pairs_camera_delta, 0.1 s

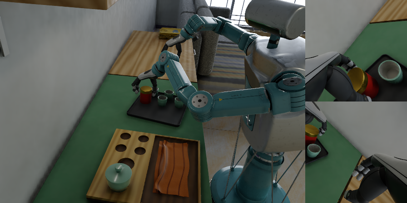R 102 -233 1360, -6 85 53, -99 -10 5, 39, tips 15 20 125, 21 74 125, 4 74 125. L -35 -45 1219, -6 85 52, 94 22 -26, 70, tips 15 -4 124, 22 -89 125, 4 -89 125. Base. Camera 659, 6 -85 -52

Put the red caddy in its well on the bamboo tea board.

R: position x=+0 y=+0 z=+0 rotation rx=+0.0 ry=+0.1 rz=+0.1 grip=-1 thumb thumb_x=+0 thumb_y=+0 thumb_z=+0 index index_x=+0 index_y=-1 index_z=+0 middle middle_x=+0 middle_y=+0 middle_z=+0 | L: position x=+0 y=+0 z=+0 grip=-7 thumb thumb_x=+0 thumb_y=-5 thumb_z=+0 index index_x=-1 index_y=+4 index_z=+0 middle middle_x=+0 middle_y=+4 middle_z=+0 | base forward=+0 left=+0 turn_left=+0.0
